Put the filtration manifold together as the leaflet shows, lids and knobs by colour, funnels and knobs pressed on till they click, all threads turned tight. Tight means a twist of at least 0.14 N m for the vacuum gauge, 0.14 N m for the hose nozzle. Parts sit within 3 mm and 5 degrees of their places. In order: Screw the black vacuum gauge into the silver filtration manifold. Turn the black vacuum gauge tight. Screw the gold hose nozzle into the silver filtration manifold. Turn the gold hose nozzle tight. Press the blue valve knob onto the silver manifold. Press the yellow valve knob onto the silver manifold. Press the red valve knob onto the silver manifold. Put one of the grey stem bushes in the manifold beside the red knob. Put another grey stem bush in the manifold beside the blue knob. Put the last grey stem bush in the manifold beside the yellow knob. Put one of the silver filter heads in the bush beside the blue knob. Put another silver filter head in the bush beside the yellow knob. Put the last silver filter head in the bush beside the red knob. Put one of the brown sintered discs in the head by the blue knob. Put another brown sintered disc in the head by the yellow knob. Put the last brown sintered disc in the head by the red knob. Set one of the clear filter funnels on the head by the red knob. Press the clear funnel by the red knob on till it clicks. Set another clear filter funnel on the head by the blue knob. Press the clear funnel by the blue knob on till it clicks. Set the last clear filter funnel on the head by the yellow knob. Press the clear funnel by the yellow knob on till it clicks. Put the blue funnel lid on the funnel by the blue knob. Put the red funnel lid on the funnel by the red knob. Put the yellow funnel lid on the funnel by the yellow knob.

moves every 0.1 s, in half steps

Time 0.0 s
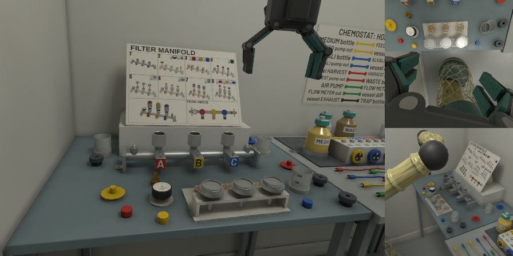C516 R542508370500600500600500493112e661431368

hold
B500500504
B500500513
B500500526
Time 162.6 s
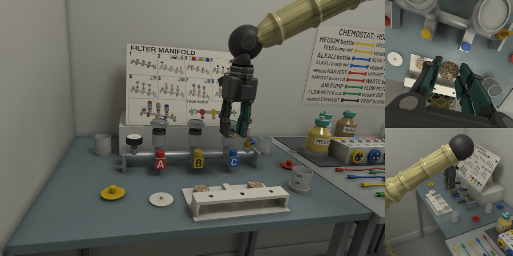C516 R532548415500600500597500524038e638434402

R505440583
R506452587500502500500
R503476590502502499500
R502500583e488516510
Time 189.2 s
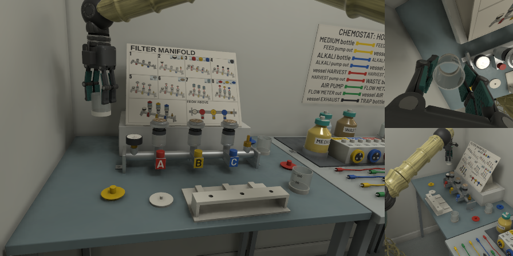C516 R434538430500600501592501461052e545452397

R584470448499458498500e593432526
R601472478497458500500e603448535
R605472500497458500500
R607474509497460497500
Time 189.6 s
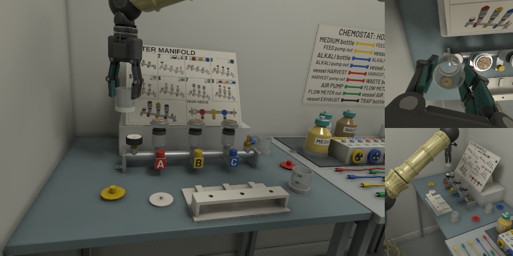C516 R455531426499600501600501492052e567439404

R606476510497460497500
R604488511499458498500
R597506512499460498500e593496526
R562530510499476498500
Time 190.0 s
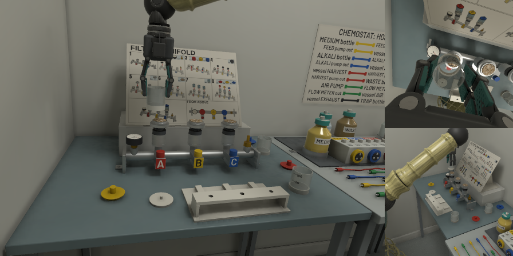C516 R476530428499600500598501521052e589436410

R522542505
R503532500
R500510500
R502498499
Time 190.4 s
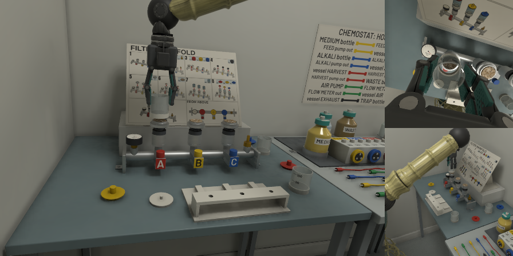C516 R478535428500600500598500522052e591438412

hold
hold
hold
R500500500
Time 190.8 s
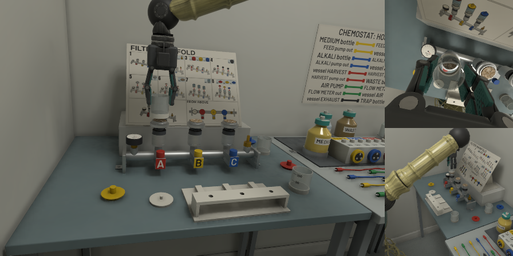C516 R477535428500600500598500522052e591438412

hold
hold
R500506503
R503510503
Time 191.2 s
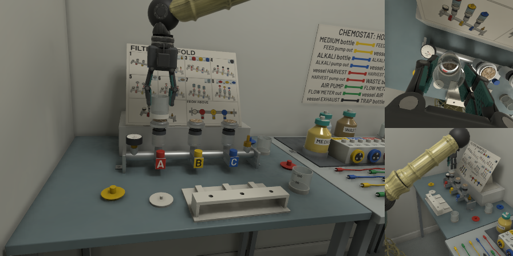C516 R477536429500600500598500522052e591438412

R501510502
R500508500
hold
R499502498
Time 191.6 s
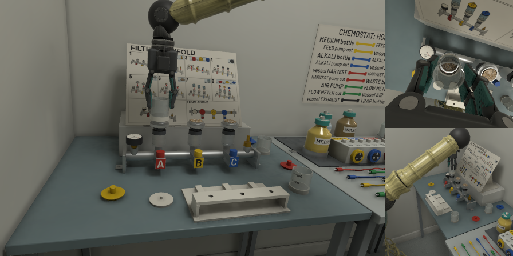C516 R477538429500600500598500522052e591439413

hold
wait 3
R502498499
hold
R502498499
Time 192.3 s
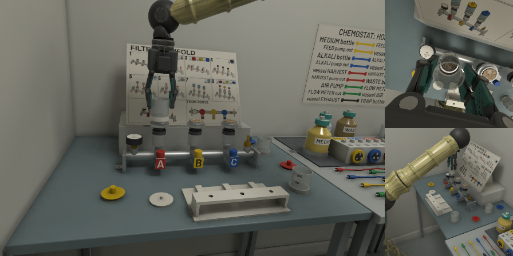C516 R478538429500600500598500522052e591439413

hold
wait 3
R500502497
R500506497501500502500
R500510500
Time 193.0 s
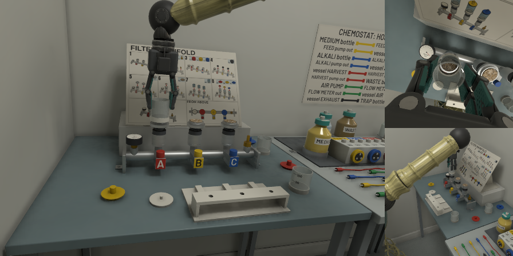C516 R478538429499600500598501522052e591439413

R500510500
R500510500
R499506498
hold
hold
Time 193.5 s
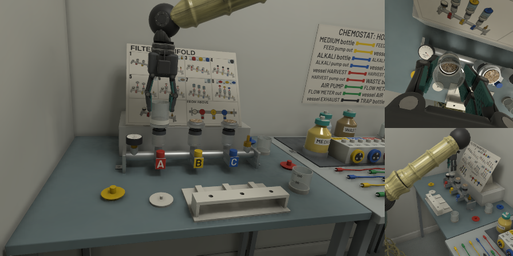C516 R478540429499600500598501522052e591440413

hold
R500502500500500500511
hold
hold
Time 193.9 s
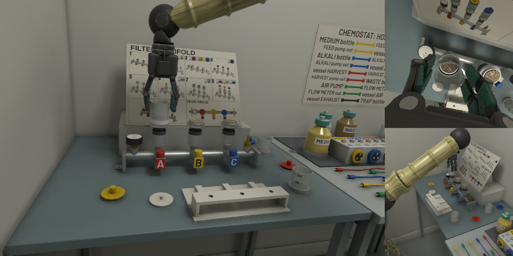C516 R478541429499600500598501522064e591440413

hold
hold
hold
R499482498
R499464498499500498500
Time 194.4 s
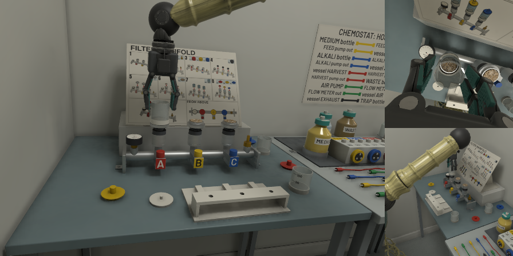C516 R478538429499600500598501522064e591440413

R500456497
R500462497
R499476498
hold
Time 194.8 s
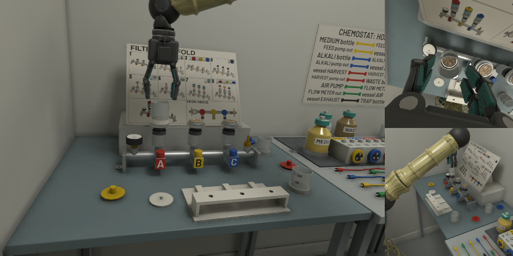C516 R478531428500600500598500522064e592437412

hold
R500500500502500499460
hold
R500498500500500500500
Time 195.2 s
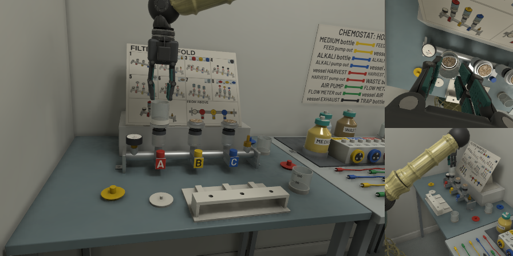C516 R478531428500600500598500522025e592437412

hold
R500500500
R499506498
R499512498
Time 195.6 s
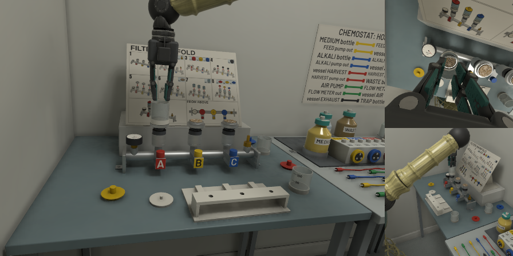C516 R478532428500600500598500522024e592437412

R500518500
R500518500
R499518498e494502499
R499526498
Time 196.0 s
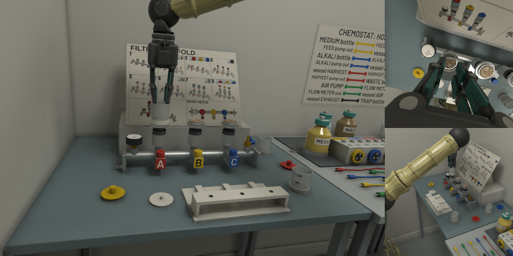C516 R478534428500600501598500522024e591438412

R500532500
R500536500
R500536500
R500532500
R500508500
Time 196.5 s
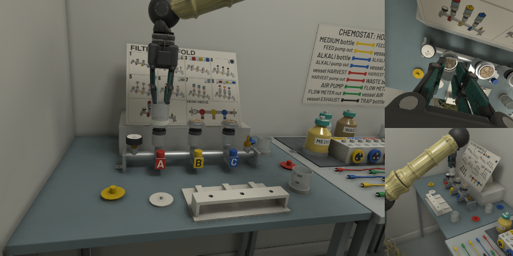C516 R478534429500600501598500522024e591438412

R500484500
R500478500
hold
hold
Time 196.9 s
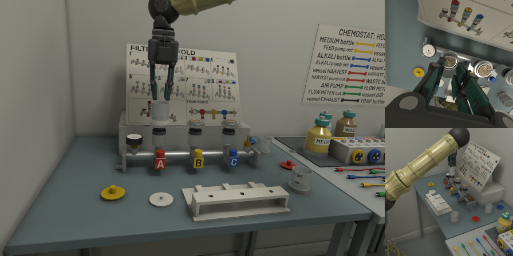C516 R478531429500600500598500522024e592437411

hold
hold
hold
R521492494
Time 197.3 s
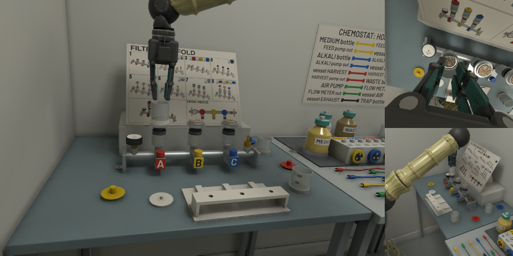C516 R478531429500600500598500522024e592437411

R544488491500500500540
R574490487500500500540e571480502
R597496484500500500540e591480501
R606506479500500500530e602488503
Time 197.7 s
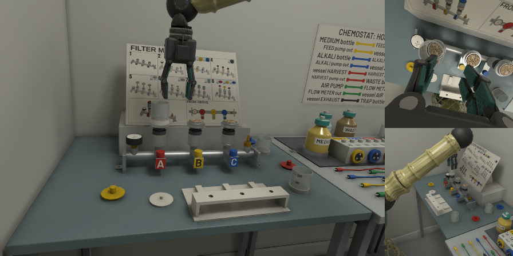C516 R493530426500600501598500522067e607433412

R606514479e602498503
R607522480e599506502
R606528482e598512501
R605532480e597516499
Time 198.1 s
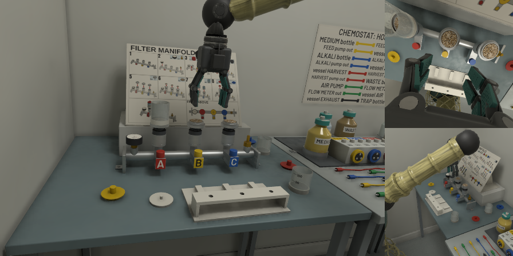C516 R516534422499600501598500522074e629434412

R603534481e596522498
R603536481e597528496
R603536481499498498500e600534494
R603536481
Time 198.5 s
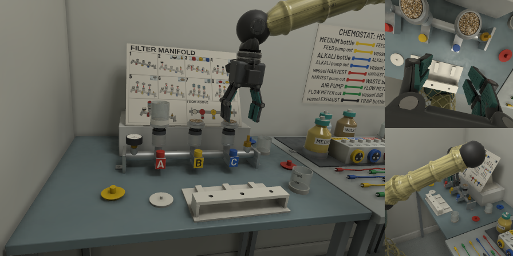C516 R539542418499600501597501522074e652440411

R603536481
R601536483
R601534483
R601534483
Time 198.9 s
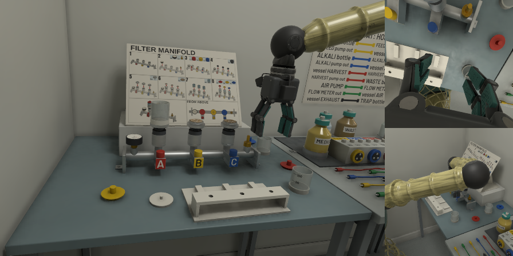C516 R561549414499600500597501523074e676453407

R596536482
R583538485
R567540487
R557542490
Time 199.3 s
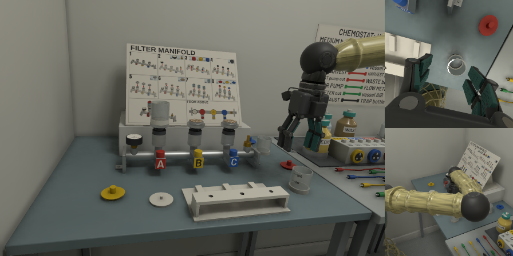C516 R580557410499600500597501523074e698475400

R538546493e539594484
R519546498e516558495
R506530501e503522500
Re501504502
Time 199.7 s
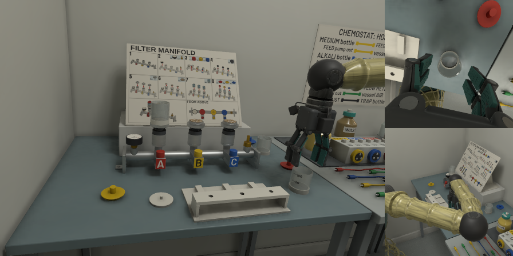C516 R585566410500600500597500523074e704490397

R499498498
hold
R500504500
R500516500e503512500
